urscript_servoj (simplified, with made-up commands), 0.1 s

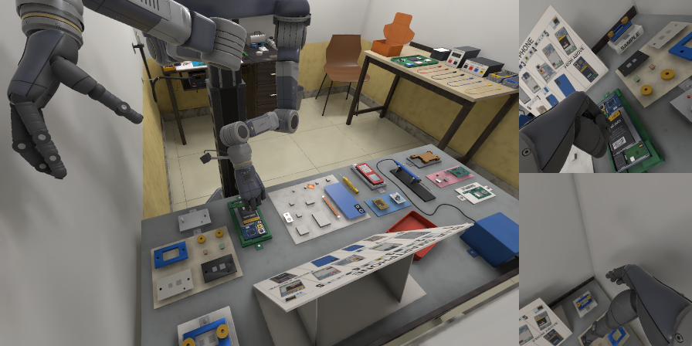R joints -20 102 62 78 -66 -90 13, 613 -332 471, 38 43 -82, 58 -80 -15, 96, tips 15 -12 123, 21 106 124, 4 106 125, -13 107 122, -28 104 102. L joints -28 28 -28 78 -19 -84 53, 469 -87 59, 0 6 -100, -100 -1 0, 0, tips 24 -46 83, 17 -50 125, 6 -43 78, -10 -40 68, -23 -38 63. Torso joints 631. Base. Camera 933 -218 654, -69 25 -68, 34 94 1
right: servoj([-0.3464, 1.7873, 1.0902, 1.3571, -1.1511, -1.5660, 0.2303])
right: rq_move(0)
right: set_thumb([0.015, -0.012, 0.123])
right: set_index([0.021, 0.106, 0.124])
right: set_middle([0.004, 0.106, 0.125])
right: set_ring([-0.013, 0.107, 0.122])
right: set_little([-0.028, 0.104, 0.102])
left: servoj([-0.4901, 0.4948, -0.4900, 1.3656, -0.3309, -1.4667, 0.9333])
left: rq_move(255)
left: set_thumb([0.024, -0.046, 0.083])
left: set_index([0.017, -0.050, 0.125])
left: set_middle([0.006, -0.043, 0.078])
left: set_ring([-0.010, -0.040, 0.068])
left: set_little([-0.023, -0.038, 0.063])
set_torso([0.631])
set_base([0.000, 0.000, 0.0000])

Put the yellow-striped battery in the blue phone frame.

left: servoj([-0.4893, 0.4777, -0.4986, 1.3884, -0.3566, -1.4601, 0.9451])
left: set_thumb([0.023, -0.045, 0.082])
left: set_index([0.017, -0.048, 0.125])
left: set_middle([0.006, -0.043, 0.075])
left: set_ring([-0.010, -0.040, 0.066])
left: set_little([-0.022, -0.039, 0.060])
set_base([0.000, 0.000, -0.0001])
